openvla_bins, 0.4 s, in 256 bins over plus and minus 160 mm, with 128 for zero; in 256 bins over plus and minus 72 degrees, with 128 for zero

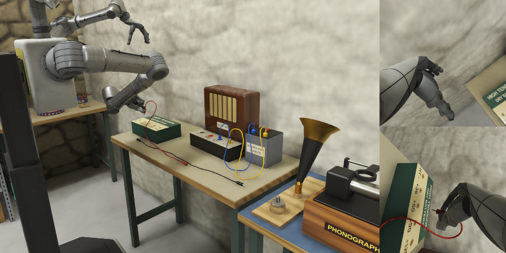R -250 -91 1732, 82 51 26, -2 -43 90, 0, tips 18 39 122, 19 60 122, 7 48 68, -11 47 60. L -309 -510 1860, 5 95 31, -82 21 -53, 104, tips 9 10 133, 25 -112 135, 7 -113 135, -11 -113 131. Base. Camera 610, -5 -95 -31

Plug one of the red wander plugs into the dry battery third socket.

161 160 130 124 127 118 0 126 122 132 126 133 133 128 129 127 128 128 128 128 128 128 128 128 128 255 128 128 128 128 128 128 128 128 128 128 128 128 128 128 128
